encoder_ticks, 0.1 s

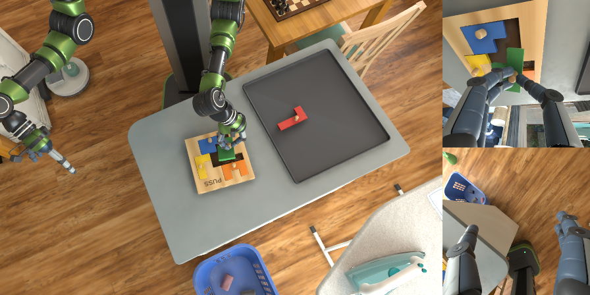R joints 23 19 86 47 -88 87, 639 -355 189, 33 -2 -94, -34 -93 -10, 126, tips 0 -75 146, 12 74 147, -12 74 147. L joints -8 5 93 -38 -93 -77, 546 221 109, 25 -5 -97, -6 100 -6, 2, tips 0 7 144, 12 -13 148, -12 -12 147. Torso joints 824. Base. Camera 889 235 1110, -31 -5 -95, -1 100 -4
2310,2262,3025,2578,1050,3032,126,0,-75,146,12,74,147,-12,74,147,1955,2108,3109,1611,992,1174,2,0,7,144,12,-13,148,-12,-12,147,824,0,0,2048

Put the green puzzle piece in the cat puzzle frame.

2311,2261,3026,2579,1049,3033,126,0,-75,146,12,74,147,-12,74,147,1968,2240,2924,1710,857,1191,0,0,2,142,12,-7,146,-12,-8,146,824,0,0,2048
